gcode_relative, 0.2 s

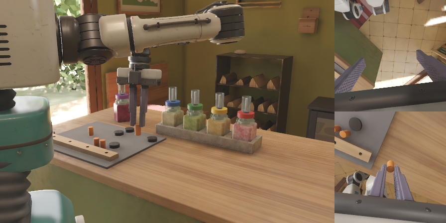R 244 -389 134, -10 9 -99, -61 -80 -1, 18. L 316 197 289, 0 0 -100, 0 100 0, 128. Base. Camera -701 -144 439, 91 -33 -27, -34 -94 0

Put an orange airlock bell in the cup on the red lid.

T1 G91 G1 X-1.0 Y-42.1 Z18.4 A-0.2 B0.1 C1.2 S11.1
